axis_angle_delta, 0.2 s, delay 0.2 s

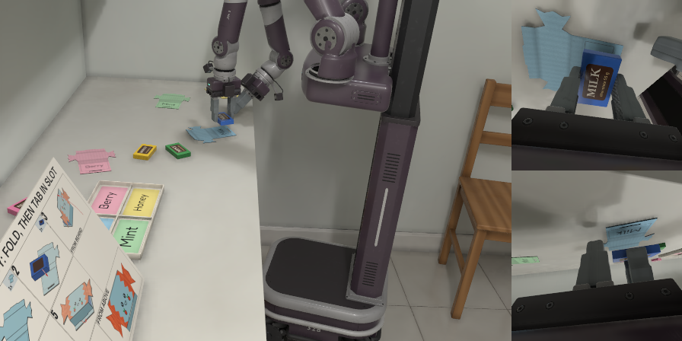R 369 0 51, 54 46 -70, -64 77 1, 0. L 383 86 55, -1 1 -100, -76 -65 0, 43. Base. Camera -63 1649 712, 18 -87 -46, -97 -24 7

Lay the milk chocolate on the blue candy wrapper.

right position: 0.0 0.1 -0.1; rotation: -0.80 0.28 -0.53 0.2
left position: 0.0 -0.2 -2.0; rotation: -0.80 -0.44 -0.40 0.8; gripper: 4.0
base: 0.0 0.0 0.0
